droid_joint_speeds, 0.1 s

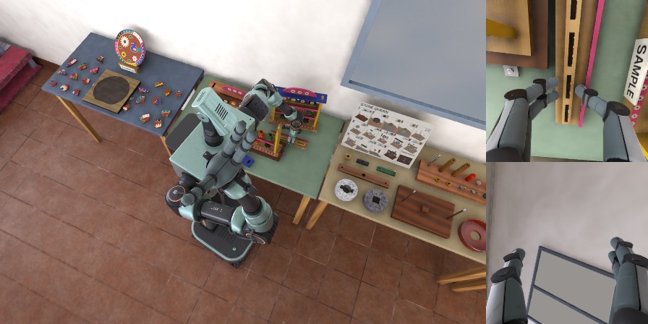R joints 103 -10 101 -35 -40 -76, 321 -258 2087, 22 -31 93, 15 95 28, 126, tips 0 -75 146, 12 74 147, -12 74 147. L joints -35 47 67 65 -42 -102, 144 580 796, 1 -1 -100, -23 97 -1, 24, tips 0 21 146, 12 -20 146, -12 -20 146. Torso joints 921. Base. Camera 490 -413 2553, -27 35 -90, 83 56 -3

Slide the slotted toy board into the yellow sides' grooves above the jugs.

[0.00, 0.00, 0.00, 0.00, 0.00, 0.00, 0.00, 0.000, 0.000, 0.000, 0.000, 0.000, 0.000, 0.000, 0.000, 0.000, 0.18, -0.14, -0.27, -0.01, 0.01, -0.22, 0.80, 0.000, 0.000, 0.000, 0.000, 0.000, 0.000, 0.000, 0.000, 0.000, 0.000, 0.000, 0.000, 0.00]
